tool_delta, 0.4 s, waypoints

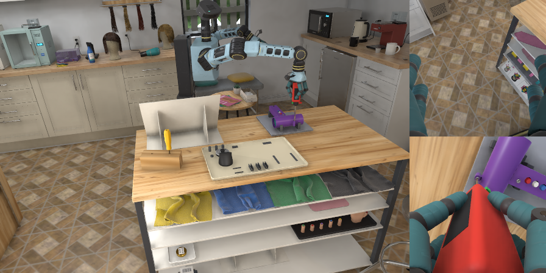R 457 572 1521, 0 100 -1, -55 1 84, 18, tips 19 -17 130, 19 17 130, -19 18 130, -19 -17 130. L 422 478 2251, 73 61 -31, -39 0 -92, 112, tips 19 66 131, 19 -66 131, -19 -66 131, -19 66 131. Base. Camera 793, -3 46 89, 100 6 0

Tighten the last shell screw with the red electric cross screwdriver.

R500500504499500500485t499525489i504461474m503459471r503541469 L500500500t500500500r500500500 B500500500
